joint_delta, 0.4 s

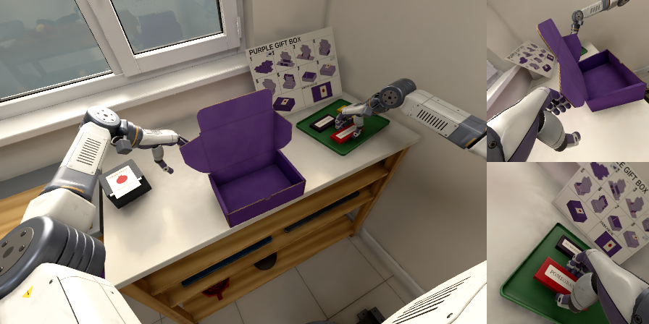R joints 27 49 -20 84 54 -61 -1, 607 -418 878, 0 0 -100, 99 16 0, 45, tips 16 15 124, 21 75 125, 4 75 125, -13 75 122, -28 71 109. L joints 76 31 -73 46 118 -78 -65, 663 192 981, -13 -14 -98, -22 97 -10, 50, tips 16 -14 124, 21 -79 125, 4 -79 125, -12 -80 122, -28 -82 109. Torso joints 736. Base. Camera 157 179 1440, 65 -24 -72, -43 -90 -9

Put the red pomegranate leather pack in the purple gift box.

R507536517648481397624485t500516497i500491498m500495499r500498500l500500500 L501499501498498502498500t500500500i500500500m500500500r500500500l500500499 B500500500
